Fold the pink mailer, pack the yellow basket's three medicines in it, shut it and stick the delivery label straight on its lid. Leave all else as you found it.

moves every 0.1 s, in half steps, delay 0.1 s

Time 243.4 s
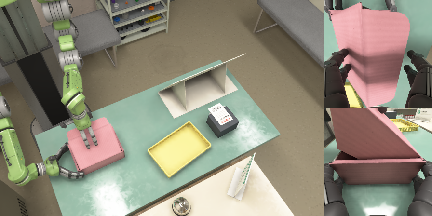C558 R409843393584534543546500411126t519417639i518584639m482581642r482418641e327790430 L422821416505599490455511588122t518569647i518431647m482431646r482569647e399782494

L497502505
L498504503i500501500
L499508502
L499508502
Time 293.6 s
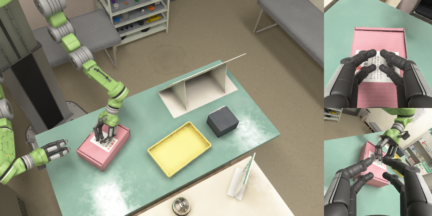C558 R402809395572533561563433461020t518482647i518518647m482517647r482482647e329793429 L439828413466576445415500552006t519511647i518489647m482490646r482511646e409790505

hold
L498508504
L498494504m500500501
L490484509r500501501
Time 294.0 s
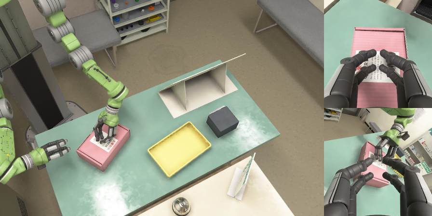C558 R402809395572533561563433461020t518482647i518518647m482517647r482482647e329793429 L439828413466577445415500552006t519511647i518489647m482489646r482510646e409790505

L475480517m500500501r500501500
L463486525
L460496527
L469506522m500500499
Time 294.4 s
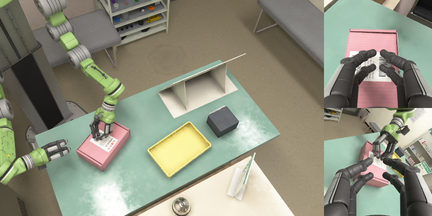C558 R402809395572533561563433461020t518482647i518518647m482517647r482482647e328793429 L433826417467577445415500552006t519511647i518489647m482489647r482511646e404792510

L485516510
L497520503
L500522500
L500516503
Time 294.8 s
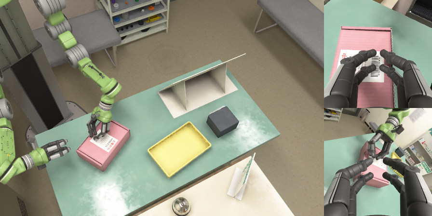C558 R402809395572533561563433461020t518482647i518518647m482517647r482482647e329793429 L431829418466576445415500552006t519511647i518489647m482490645r482512646e403793511

L498516504
Lm500499502r500499501
Lm500499502
hold
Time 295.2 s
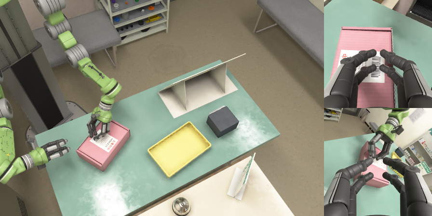C558 R402809395572533561563433461020t518482647i518518647m482517647r482482647e329793429 L431829418467576444415501552006t519511647i518489647m482490646r482512646e403793511

Lm500498502
L498514504
L498502504
L501490501m500497502
L515482492r500499500
L531478481
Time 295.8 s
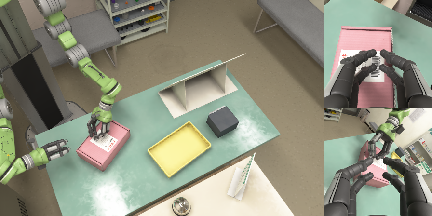C558 R402809395572533561563433461020t518482647i518518647m482517647r482482647e329793429 L431828418466577445415500552006t519511647i518489647m482489648r482511647e404792510

L546484470m500501499r500500499
L556492464
L556498464r500501500
L546502470
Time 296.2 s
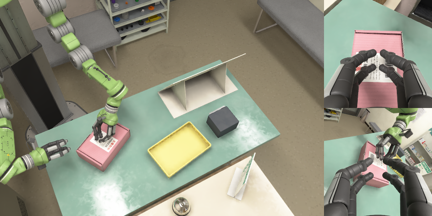C558 R402809395572533561563433461020t518482647i518518647m482517647r482482647e329793429 L441825411466576445415500553006t519511647i518489647m482489647r482510646e413786501

L526508485
L510514496
L501518501
L500518503
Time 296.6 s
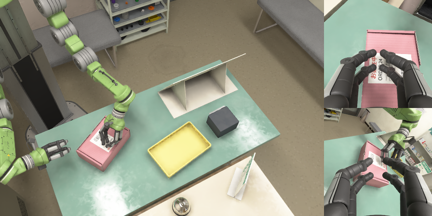C558 R402809395572533561563433461020t518482647i518518647m482517647r482482647e328793429 L447828407466576445415500553006t519511647i518489647m482489647r482511647e416785499

L498514504
hold
L498514504m500499501
hold
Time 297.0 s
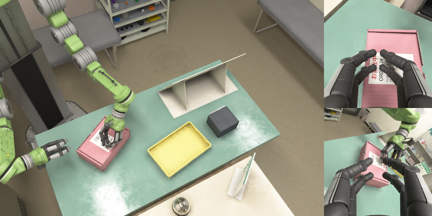C558 R402809395572533561563433461020t518482647i518518647m482517647r482482647e329793429 L447828407467576445415501552006t519511647i518489647m482490646r482511646e416785499

L497510505m500498501r500499500
L497494505
L498476507
L502458517m500498501
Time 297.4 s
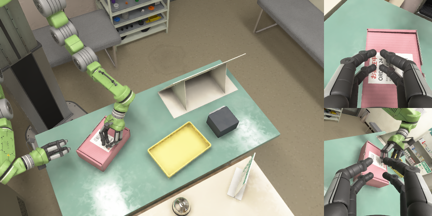C558 R402809395572533561563433461020t518482647i518518647m482517647r482482647e329793429 L447827407466577445415500552006t519511647i518489647m482489647r482511646e416785499

L504452534m500499500
L508454560m500501500
L513456577
L515460586
